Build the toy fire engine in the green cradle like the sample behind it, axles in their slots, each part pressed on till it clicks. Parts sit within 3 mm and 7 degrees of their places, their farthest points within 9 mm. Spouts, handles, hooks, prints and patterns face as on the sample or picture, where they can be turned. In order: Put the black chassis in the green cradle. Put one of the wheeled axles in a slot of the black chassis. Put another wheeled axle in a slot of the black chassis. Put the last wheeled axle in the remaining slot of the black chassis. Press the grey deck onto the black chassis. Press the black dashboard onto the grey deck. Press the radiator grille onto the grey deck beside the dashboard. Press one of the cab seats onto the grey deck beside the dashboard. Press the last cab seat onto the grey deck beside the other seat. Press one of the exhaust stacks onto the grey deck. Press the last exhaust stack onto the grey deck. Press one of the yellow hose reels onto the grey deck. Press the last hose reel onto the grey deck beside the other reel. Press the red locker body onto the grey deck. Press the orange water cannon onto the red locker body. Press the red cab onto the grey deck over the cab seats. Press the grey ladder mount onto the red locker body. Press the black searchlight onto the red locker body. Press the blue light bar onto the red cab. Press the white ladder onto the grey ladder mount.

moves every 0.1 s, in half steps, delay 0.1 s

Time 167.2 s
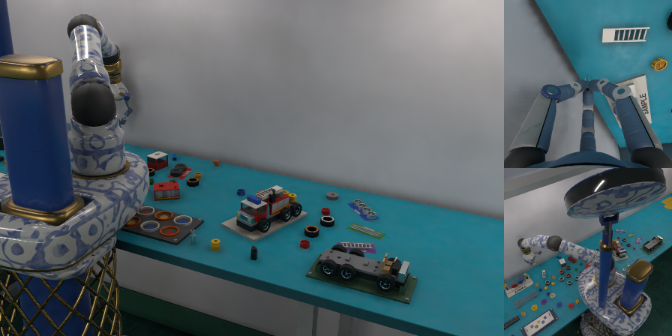C523 R382666745507600505402508483005t500489646i508505646m490506646e381571667

Rt500507496
B496497500
B490493500
B483488500
B476484500
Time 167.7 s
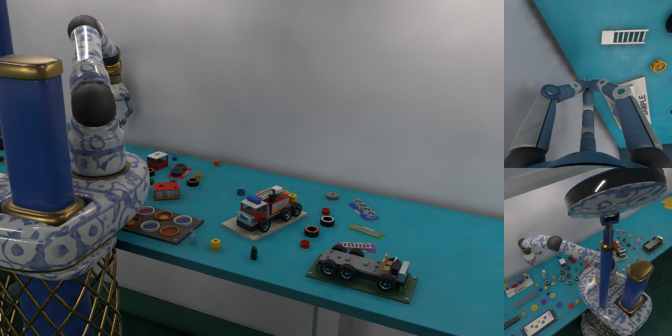C523 R382666743507600505402508483005t500489646i508505646m490506646e381571664

Rt500508496i490494494 B469479499
Rm510494494 B464475499
B459472500
B455469500
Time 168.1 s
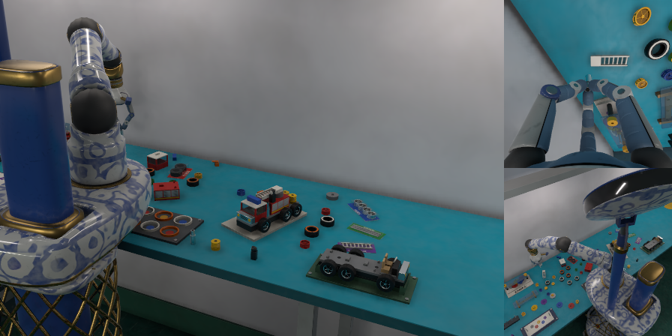C523 R387666728507600505402508483005t500489646i508505646m490506646e385571650

B451467499
B448465499
B446464499
B447464500
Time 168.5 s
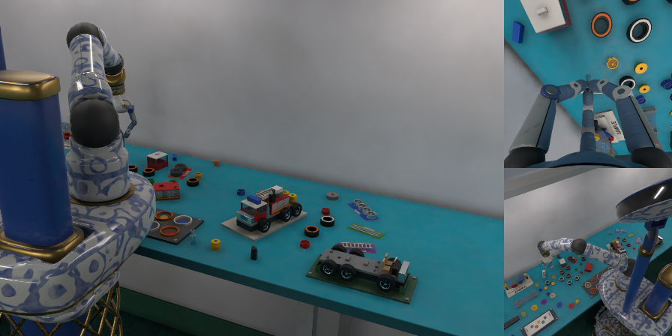C523 R393666705507600505402508483005t500489646i508505646m490506646e392571627

B448464500
B449465499
B451466499
B455469499
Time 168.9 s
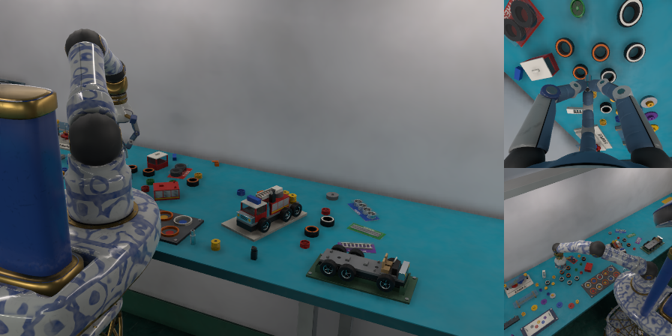C523 R400666679507600505402508483005t500489646i508505646m490506646e399571601

R500500500499498502500 B459472500
B464476500
R500500500500500500500 B470480500
R499500502 B477484500
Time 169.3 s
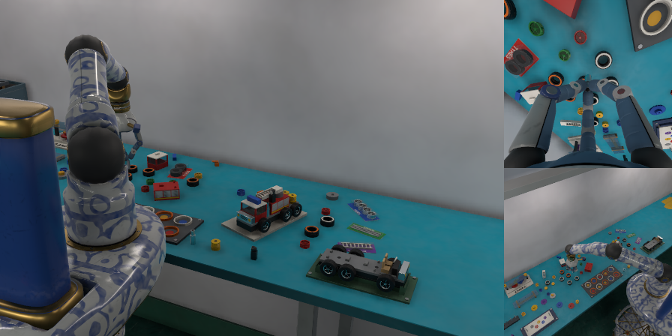C523 R406666658506600505402507482005t500489646i508505646m490506646e405571580

B484489500
B491494500
hold
hold
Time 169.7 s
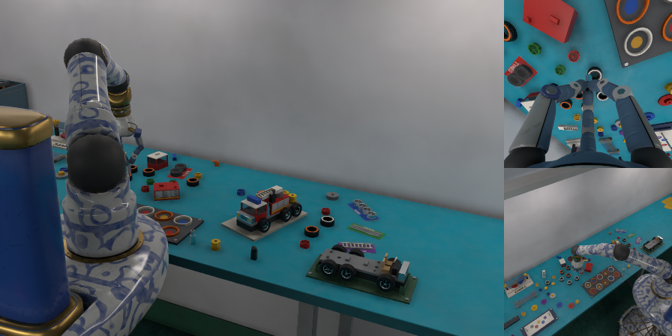C523 R408666649506600505402507483005t500489646i508505646m490506646e407571572

hold
hold
R501484498
R504468498t500507497i491495495m508494495
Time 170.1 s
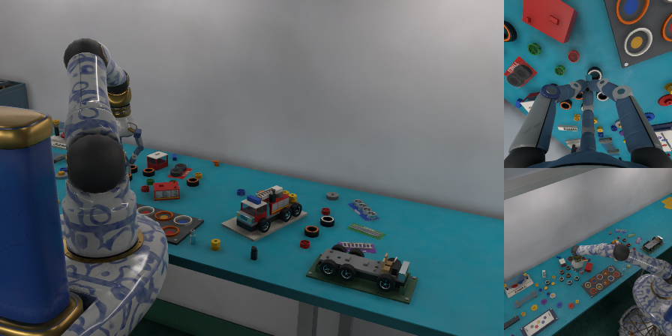C523 R408666650506600505402507483005t500489646i508505646m490506646e407571572

R515448490t500506497i492495496m507495496
R530434480i493496496
R555430464500504500500t500505498i494496497m506496497
R578438448500508500500
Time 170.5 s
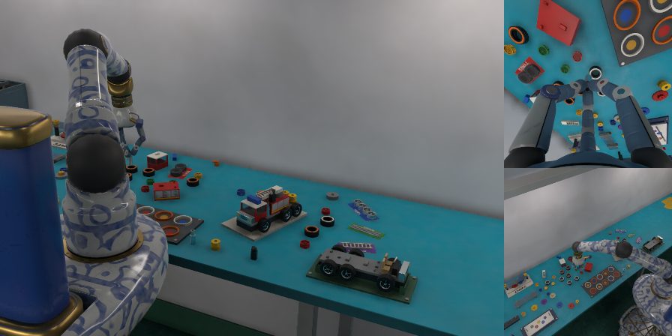C523 R411656648506600505402507483005t500489646i508505647m490506646e409563568

R596458437498518499500
R606478431497528501500t500505498i494497497m505497497e528446463
R608492430497542501500
R609498429498552499500i495497497
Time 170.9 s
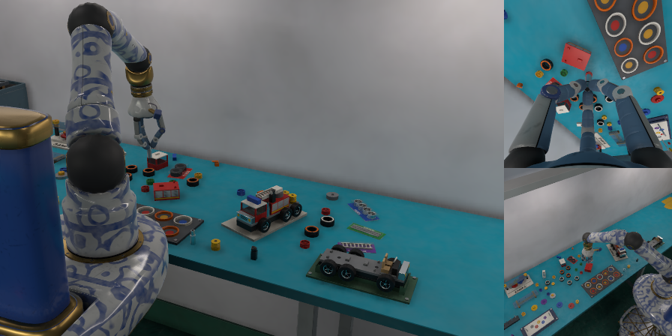C523 R430647635507600504400507495006t500489647i508505647m490506646e415549560

R610502427498558499500
R609502429498560499500
R609500429498560499500t500504498
R609500429497560501500e528490491
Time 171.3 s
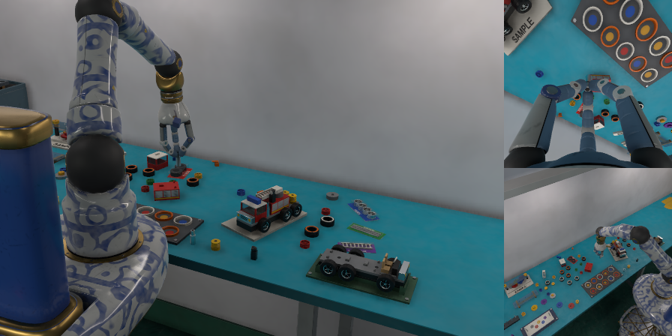C523 R453646620508600501406507535006t500489647i508505647m490506646e422542554

R609500429497560501500e530494496
R608500430498560499500e533498498
R609500429498560499500e538500501
R612500428500560500500e544506504
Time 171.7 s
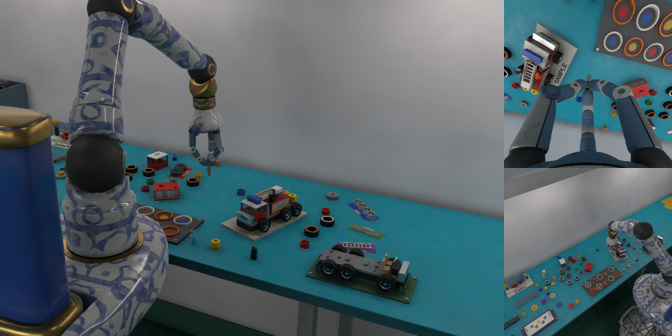C523 R476646605507600497430507571006t500489647i508505647m490506646e429540553

R611500430500560500500e546510508
R609500429498560499500
R609500429498560499500
R611500430500560500500
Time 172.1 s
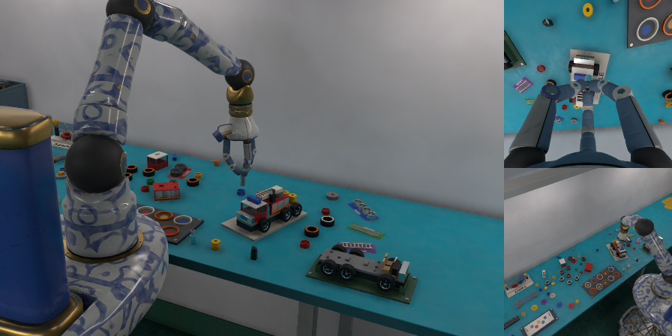C523 R499646590505600495467507594006t500489647i508505647m490506646e439542554

R611500430500560500500e565528511
R610500427500560500500e568534511
R609500429500560500500
R609500429500560500500
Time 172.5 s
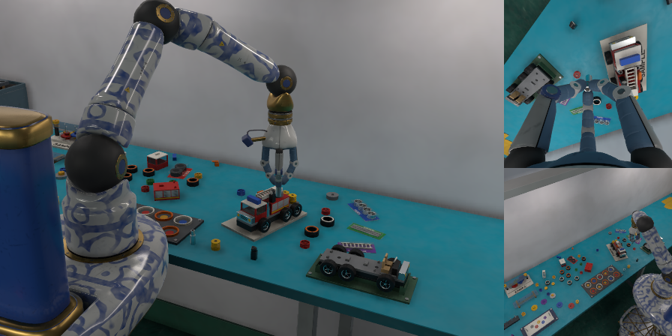C523 R522646575502600493511507599006t500489647i508505647m490506646e453548556

R610498427500560500500
R610498427500560500500
R612500428498558499500e591558478
R609502429499556497500e593562470
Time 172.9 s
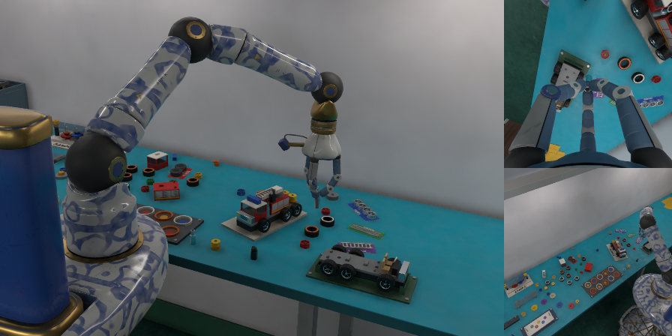C523 R546646560498600493553507585006t500489647i508505647m490506646e471557553

R607512429501546498500e594566457
R604524430501536498500
R591544441501524498500
R572560454501514498500
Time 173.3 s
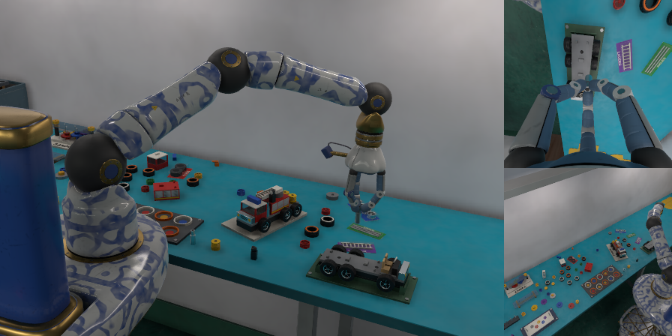C523 R568649545495600493578508562006t500489647i508505647m490506646e491571544

R544564472
R522560490
R507546499
R502532501
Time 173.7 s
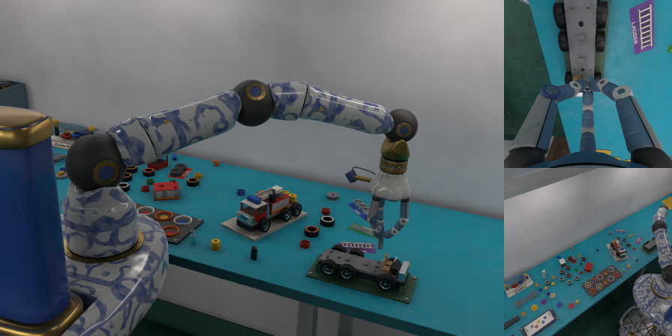C523 R578662538495600494582508556006t500489647i508505647m490506646e502585535

R500514500
hold
hold
hold
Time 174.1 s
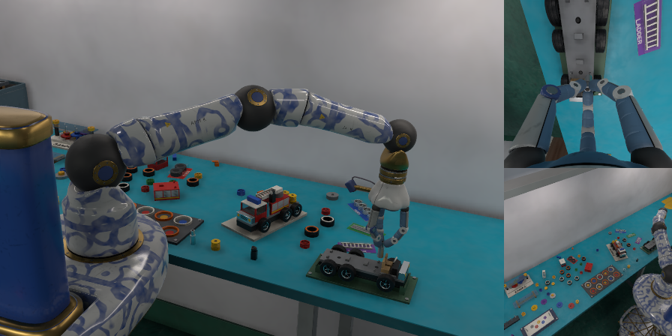C523 R579666538495600494582507557006t500489647i508505647m490506646e502587535

hold
R499504502
R498508503
R499512502
R499512502503500499500
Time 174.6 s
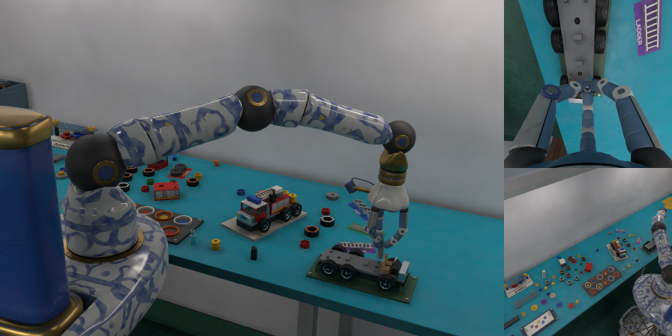C523 R579667538495600494582507557006t500489647i508505647m490506646e502587536

R500510500
R500508500
R500510500
R500508500
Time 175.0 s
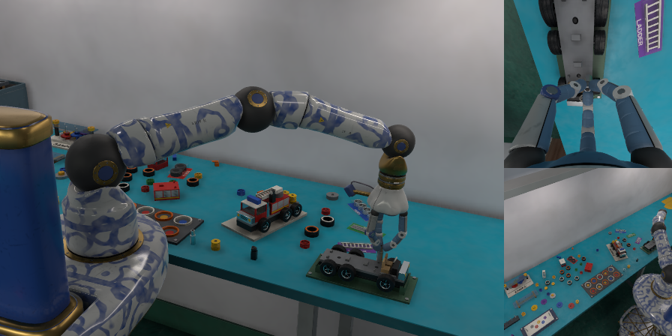C523 R579669538496600495582506557006t500489647i508505647m490506646e502587536

R500506500t500505497m504497498
hold
hold
hold
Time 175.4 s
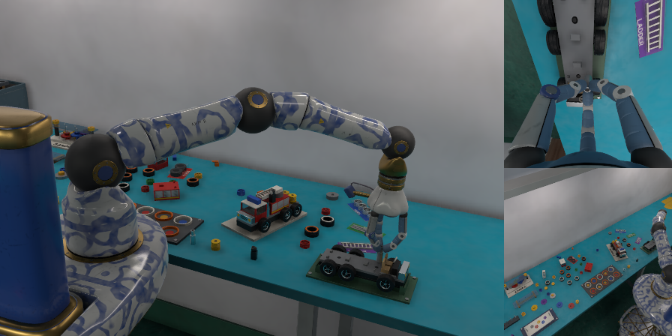C523 R579670538496600495582506557005t500489646i508505646m490506646e502588536

R500504500499528502500t500504499i497497499m504498499
R500504500499556502500t500503499m503498499
R500504500500570500500i498498499
R500504500500572500500e502512501
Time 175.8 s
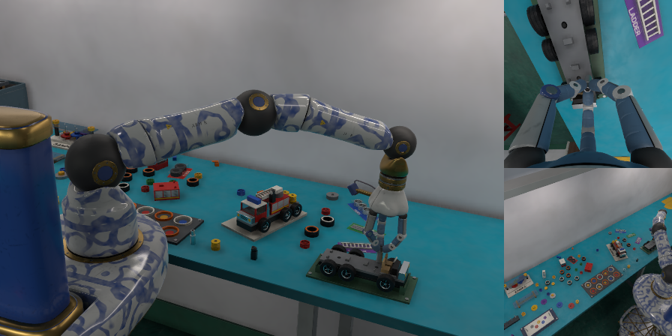C523 R579670539495600496594507535006t500489646i509505647m490506646e503589535

R501504498500572500500m502498499
R501504498502572501500t500503499
R501504498502570501500
R501500498499570502500
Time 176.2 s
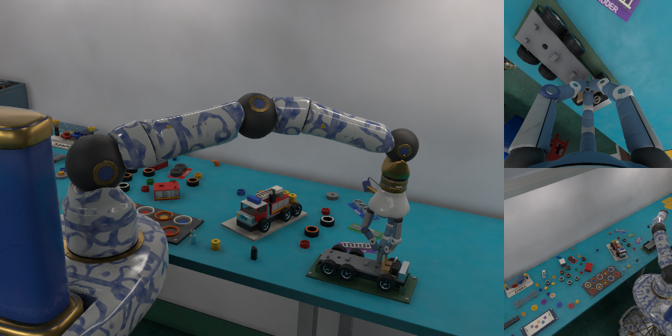C523 R579670538493600500598506484006t500489646i509505647m489506646e503590535

R501500498499570502500t500503499
R500500500500570500500
R500500500500570500500i497500499
R500502500500570500500m501497499e497502510
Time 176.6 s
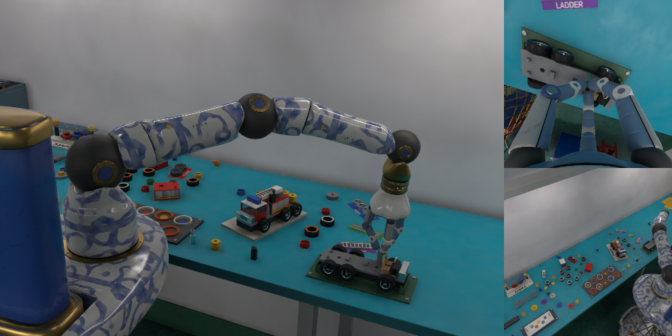C523 R579670538494600502578506438006t500489647i510504647m490507646e504590534

R501502498502570501500
R500500500500564500500i497501499
R500500500500534500500
R500500500500494500500
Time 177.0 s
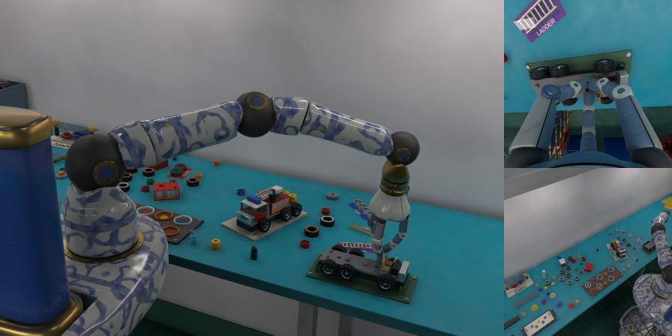C523 R579671538495600505542507409006t500489647i509504647m490508646e503590536

R500500500500446500500
R500500500501418498500
R501500503501438498500
R500500500500474500500
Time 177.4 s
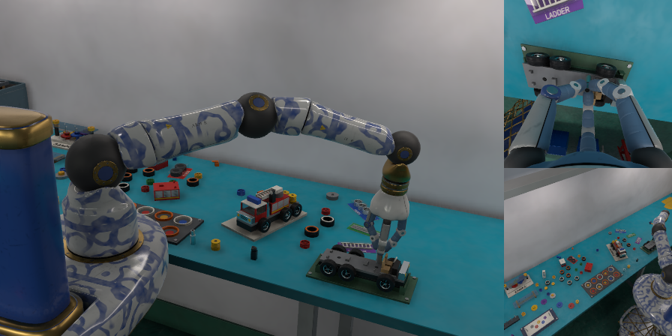C523 R579671538494600504573507432007t500489647i508505647m489507647e503590535

R500500500
hold
R500502500t500503498i496499498m505495497
R499506502t500507497i492496496m509493495
